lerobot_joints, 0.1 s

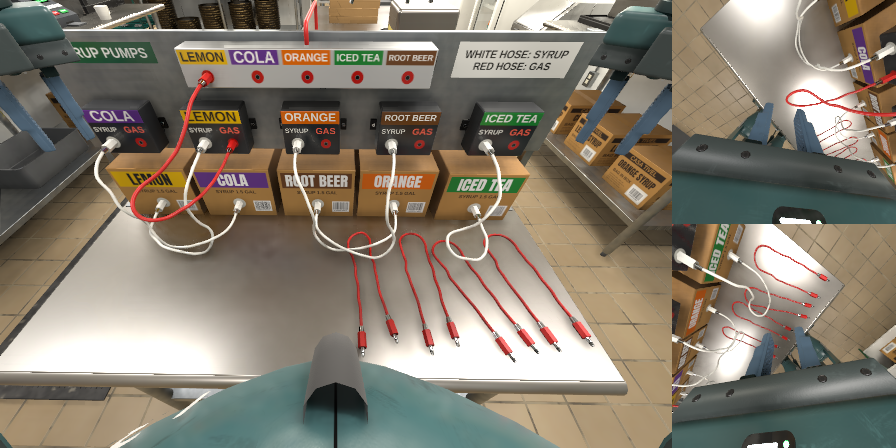R joints 142 58 -123 98 -63 100 -101, 420 -332 353, -1 -1 -100, -71 -71 1, 30. L joints 137 59 -115 97 -66 103 -100, 423 332 357, 1 0 -100, 70 -71 0, 30. Torso joints 351. Base. Head 0 46. Camera 110 0 520, 70 0 -72, 0 -100 0
{"right_j1.pos": 142.3, "right_j2.pos": 57.5, "right_j3.pos": -123.0, "right_j4.pos": 97.6, "right_j5.pos": -63.0, "right_j6.pos": 100.3, "right_j7.pos": -100.6, "right_grip.pos": 28, "left_j1.pos": 137.2, "left_j2.pos": 59.1, "left_j3.pos": -115.3, "left_j4.pos": 97.1, "left_j5.pos": -65.6, "left_j6.pos": 103.0, "left_j7.pos": -100.0, "left_grip.pos": 28, "t1.pos": 350.6, "forward.pos": 0.0, "left.pos": 0.0, "turn_left.pos": 0.0, "pan.pos": -0.1, "tilt.pos": 45.8}

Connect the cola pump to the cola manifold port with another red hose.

{"right_j1.pos": 142.3, "right_j2.pos": 57.6, "right_j3.pos": -123.1, "right_j4.pos": 97.6, "right_j5.pos": -63.0, "right_j6.pos": 100.3, "right_j7.pos": -100.6, "right_grip.pos": 28, "left_j1.pos": 137.5, "left_j2.pos": 58.7, "left_j3.pos": -115.2, "left_j4.pos": 99.2, "left_j5.pos": -65.4, "left_j6.pos": 102.3, "left_j7.pos": -95.3, "left_grip.pos": 28, "t1.pos": 350.6, "forward.pos": 0.0, "left.pos": 0.0, "turn_left.pos": 0.0, "pan.pos": -0.2, "tilt.pos": 45.7}
